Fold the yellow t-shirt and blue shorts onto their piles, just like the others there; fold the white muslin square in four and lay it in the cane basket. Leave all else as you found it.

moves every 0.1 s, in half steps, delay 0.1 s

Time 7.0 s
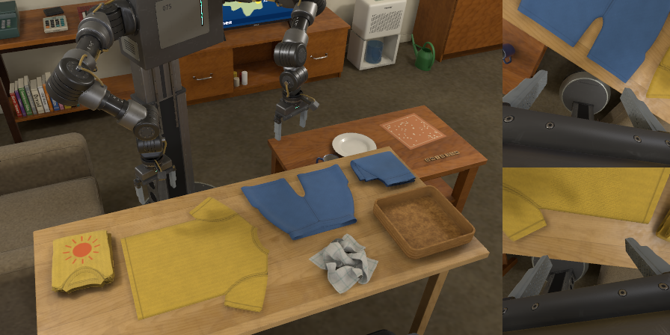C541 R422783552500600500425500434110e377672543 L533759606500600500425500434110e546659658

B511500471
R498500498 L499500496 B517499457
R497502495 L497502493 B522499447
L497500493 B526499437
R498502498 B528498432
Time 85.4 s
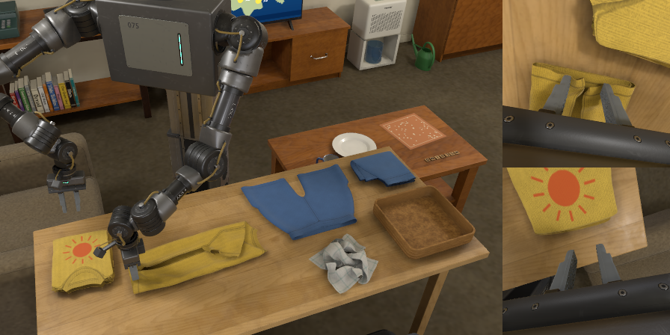C541 R354788537498598480404493474030e302687561 L408812494500600500466500594046e466733534

L500504500
L500506500
L500506500
L500506500
L500506500
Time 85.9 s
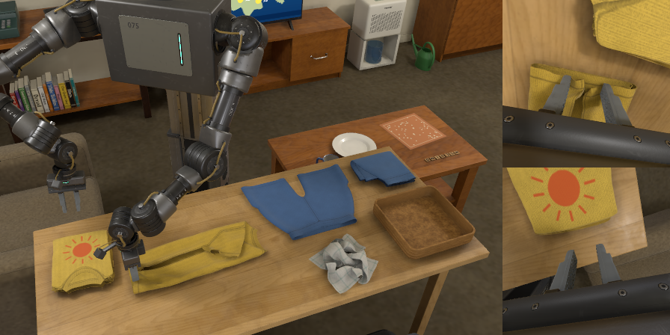C541 R354788537498598480404493474030e302687561 L408813494500600500466500594046e465733534

hold
L500506502
hold
L500504500
L502504500502500500497
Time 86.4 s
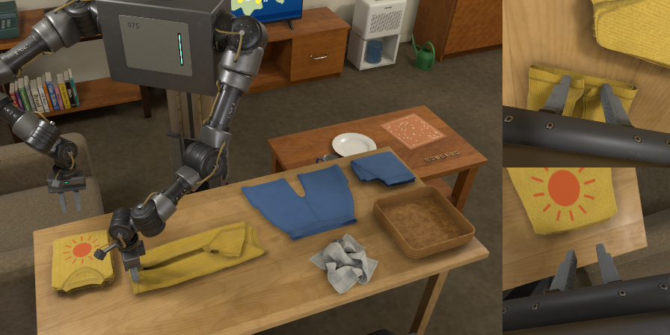C541 R354788537498598480404493474030e302687561 L408814494500600500466500594046e465733534

L500504500502500500504
L500504500500500500500
L502504502500500500509
L502506502
L502506502500500500497
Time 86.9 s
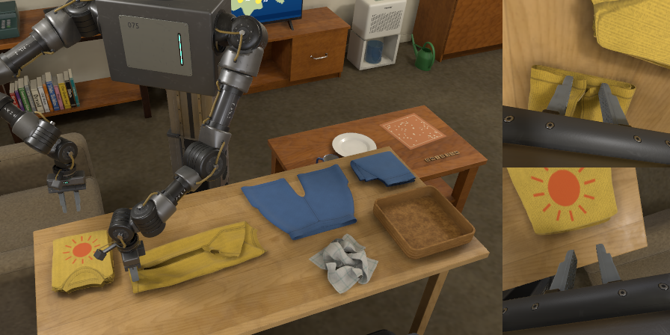C541 R354788537498598480404493474030e302687561 L408814494500600500466500594040e465733534

hold
hold
hold
L502504500502500500495
hold
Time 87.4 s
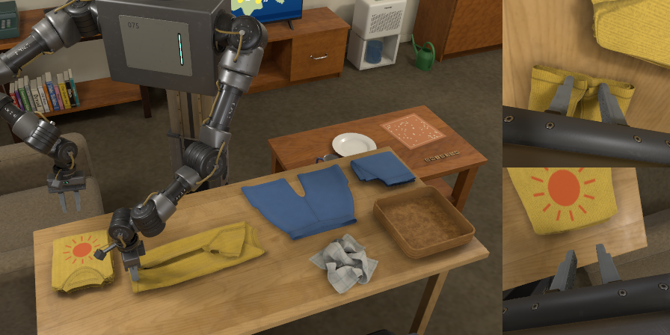C541 R354788537498598480404493474030e302687561 L408814494500600500466500594033e465733534

L502506500500500500495
hold
L502506502500500500496
hold
L502504502500500500495
